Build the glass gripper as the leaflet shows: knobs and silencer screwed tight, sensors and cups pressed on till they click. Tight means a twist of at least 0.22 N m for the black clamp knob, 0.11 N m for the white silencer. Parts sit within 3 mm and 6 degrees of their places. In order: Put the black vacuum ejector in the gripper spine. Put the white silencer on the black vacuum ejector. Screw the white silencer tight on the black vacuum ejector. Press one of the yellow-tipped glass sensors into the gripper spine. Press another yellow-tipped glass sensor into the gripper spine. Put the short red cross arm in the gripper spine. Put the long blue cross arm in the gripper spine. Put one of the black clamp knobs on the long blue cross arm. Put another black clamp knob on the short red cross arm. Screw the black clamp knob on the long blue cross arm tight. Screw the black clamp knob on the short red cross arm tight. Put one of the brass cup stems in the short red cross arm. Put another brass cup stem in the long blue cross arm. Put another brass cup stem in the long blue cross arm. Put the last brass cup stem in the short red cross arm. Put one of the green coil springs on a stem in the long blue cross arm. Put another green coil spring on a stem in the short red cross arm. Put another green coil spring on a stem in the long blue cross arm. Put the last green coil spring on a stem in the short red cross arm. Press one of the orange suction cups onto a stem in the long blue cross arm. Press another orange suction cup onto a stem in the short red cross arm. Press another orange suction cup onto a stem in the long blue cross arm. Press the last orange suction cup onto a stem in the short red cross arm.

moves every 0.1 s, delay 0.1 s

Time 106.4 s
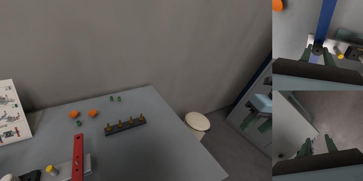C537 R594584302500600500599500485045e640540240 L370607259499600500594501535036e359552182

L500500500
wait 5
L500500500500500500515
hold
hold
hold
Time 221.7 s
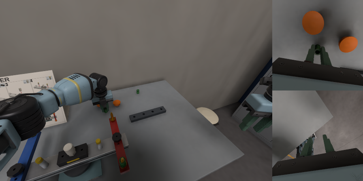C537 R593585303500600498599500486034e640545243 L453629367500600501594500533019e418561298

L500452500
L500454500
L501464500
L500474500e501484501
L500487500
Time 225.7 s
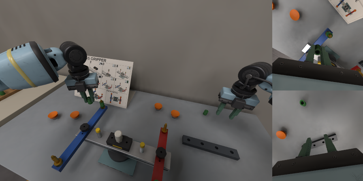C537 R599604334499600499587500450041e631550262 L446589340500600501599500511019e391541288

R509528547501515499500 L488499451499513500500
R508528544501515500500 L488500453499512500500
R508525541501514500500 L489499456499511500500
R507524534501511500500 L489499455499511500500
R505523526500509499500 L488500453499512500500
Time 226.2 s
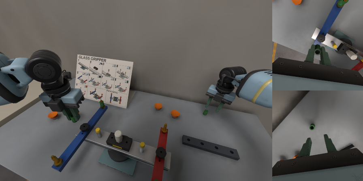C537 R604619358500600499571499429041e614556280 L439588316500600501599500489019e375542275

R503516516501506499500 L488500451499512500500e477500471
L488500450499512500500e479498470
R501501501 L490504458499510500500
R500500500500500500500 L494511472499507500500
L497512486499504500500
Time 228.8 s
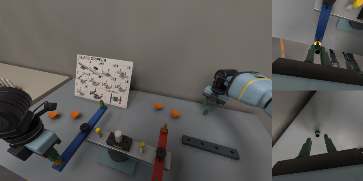C537 R605624363500600499565499424041e604559287 L432598288499600500594501467019e361546257

L500505500
L500505500
L500505500
L500505500
L500506500
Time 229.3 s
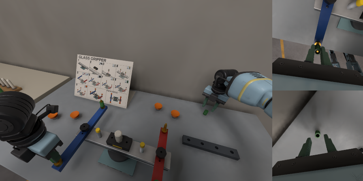C537 R605624363500600499565499424041e604559287 L432601288499600500594501467019e361547257

L500506500
L500505500
L500505500
L500505500
L500505500
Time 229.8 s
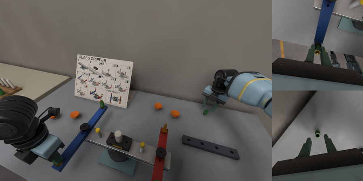C537 R605624363500600499565499424041e604559287 L432604288499600500594501467019e361549257

L500505500
hold
L500500500
hold
hold
hold
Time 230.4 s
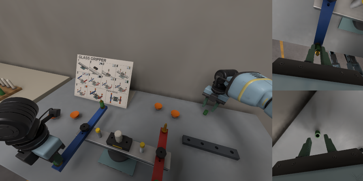C537 R605624363500600499565499424041e604559287 L432605288499600500594501467019e361549257

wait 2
R500511500
R500521500
R500525500
R501521501
R500513500
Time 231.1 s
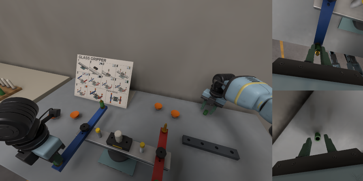C537 R605631363500600499565499424041e602562288 L432605288499600500594501467019e361549257

hold
hold
R501500500500500500460 L500500500500500500516
hold
hold
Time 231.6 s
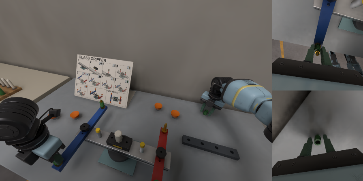C537 R605634363500600499566499424028e600564288 L432605288499600500594501467028e361549257

hold
hold
hold
R496488498 L500481500
R490476494500499500500 L499465502
R480470488500496500500 L495470514
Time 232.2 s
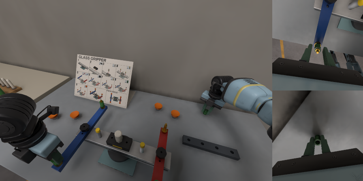C537 R604631363500600499566499425019e602563287 L432599288499600500594501467035e361548256

R469473481500493500500 L491487527500500499535
R462475478500492500500 L487503538
R459476477500492500500 L485514543
R458477476499492501500 L485519544e507504512
R458478476499492501500 L485520545
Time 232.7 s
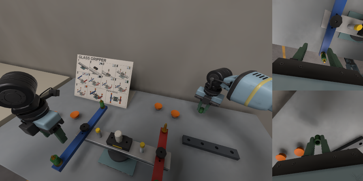C537 R586617352501600500575500434019e614556280 L426598306500600500594500467069e363547259

R458478475499492500500 L484520546
R458478475499491500500 L485521545
R457477476500491501500 L485520545
R457478476500492501500 L484520545
R458477476499492500500 L484520546e518505521
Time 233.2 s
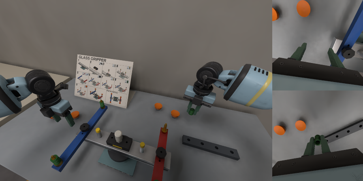C537 R563605339500600500584500446019e615552280 L418608330500600500594500467070e369551268

R458478476499492500500 L485521546e520505521
R458478476499492500500 L485520546e524507524
R458479475500492500500e484488512 L485521544501500500500e527510524
R458479475500492500500e481486512 L488519535e524509519
R459481476500492501500 L492517523
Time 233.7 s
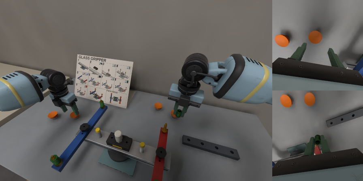C537 R541593326501600500591499459019e608547285 L411619354500600500594500467070e381555281

R469493482499493501500 L496511512
R481506488499496500500 L499505504
R491509494500498500500
hold
hold
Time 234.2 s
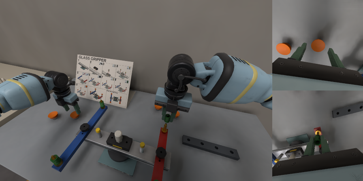C537 R529592319501600500595499467019e600546290 L409623358500600500594500467070e386557284

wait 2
R500501500
R499502499
R499503498499500500500
R499503497
R499503498
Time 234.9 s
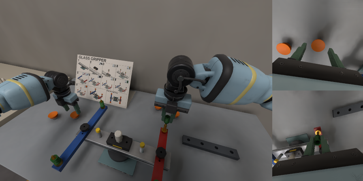C537 R529593318500600499594499467019e600546290 L409623358500600501594500467070e386557284

R499503498
R500504498
R500505499
R500505500
R500505500
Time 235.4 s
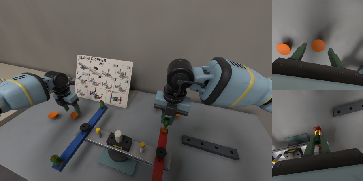C537 R528595317500600499595499467019e600547290 L409623358500600501594500467070e386557284

R500505500
R500505500
R500505500
R500505500
R500505500
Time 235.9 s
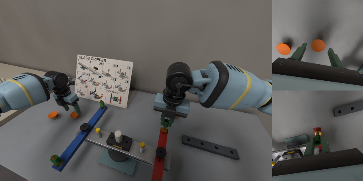C537 R528598317500600499595499467019e600549290 L409623358500600501594500467070e386557284

R500505500
R500505500
R500506500
R500506500
R500505500
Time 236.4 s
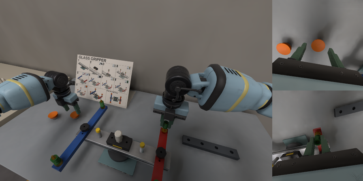C537 R528601317500600499595499467019e600550290 L409623358500600501594500467070e386557284

R500504500
R501505500
R501505500
R500505500
R500505500
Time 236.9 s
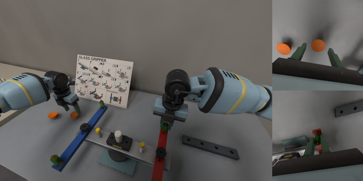C537 R528604317500600499595499467019e601552290 L409623358500600501594500467070e386557284

R500505500
R500505500
R500505500
R500504500
hold
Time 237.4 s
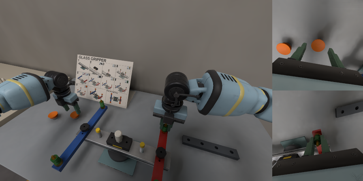C537 R528606317500600499595499467019e601553290 L409623358500600501594500467070e386557285

R500500500
hold
hold
hold
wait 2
L501508500
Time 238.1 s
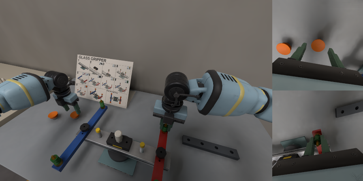C537 R528606317500600499595499467019e601553290 L409623358500600501594500467070e386557284

L501517499
L501520499
L500517499
L501510500
hold
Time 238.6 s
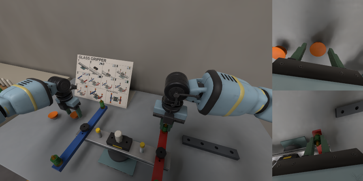C537 R528606317500600499595499467019e601553289 L410631358500600500594500467070e387561284

L500500500
R500500500500500500515 L500500500500500500461
hold
hold
hold
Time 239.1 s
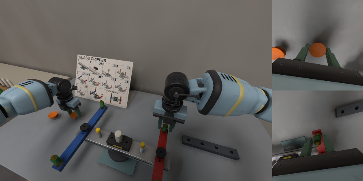C537 R528606317500600499595499467034e601553290 L410631358500600500594500467048e387561285

hold
hold
hold
hold
R500481500 L503487500
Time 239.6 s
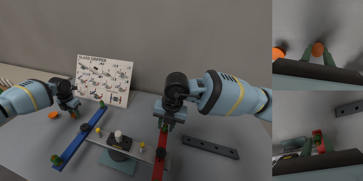C537 R528606317500600499595499467034e601553290 L410631358500600500594500467034e387561285

R501466502 L508473499500500500495
R509477513 L517462499
R518501526500500500535 L526460499e505480506
R523516535 L534458500
R524523537 L536458500
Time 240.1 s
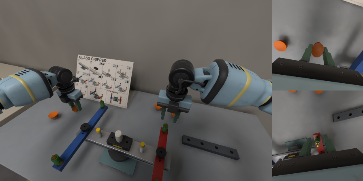C537 R534599325500600499594500467046e602549289 L418615358500600501594500467034e387555286

R524526536 L536460499
R524524536 L535459499
R524525536 L536460499
R524525536 L538462499e522480512
R524525536 L541467499e526481512
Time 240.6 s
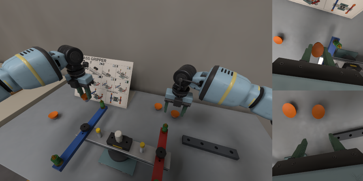C537 R546612345500600499595499467069e601555289 L438593357500600501595500467034e395546291

R523525535 L543474499e528485511
R517522527 L536489499
R511520517 L524504500
R505511508 L511506500
hold
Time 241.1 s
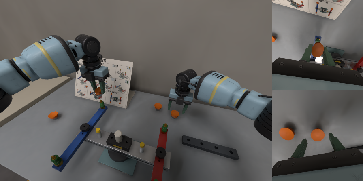C537 R556624359500600499595499467069e594560292 L456586356500600501595500467034e407540296

hold
L500500500
R500500501
L500502499
L499503498
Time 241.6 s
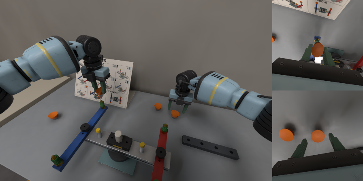C537 R556624359500600500595499467069e594560292 L456586357500600501595500467034e408541296

L499503497
L499503497
L499504497
L499504497499500500500
L499504497
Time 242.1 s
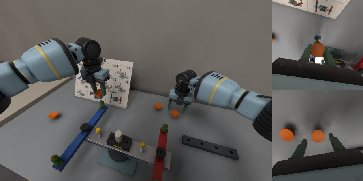C537 R556624359500600500595499467069e594560292 L456588355500600501595500467038e406542295

L499504498
L500504499
L500505499
L500505500
L499505500
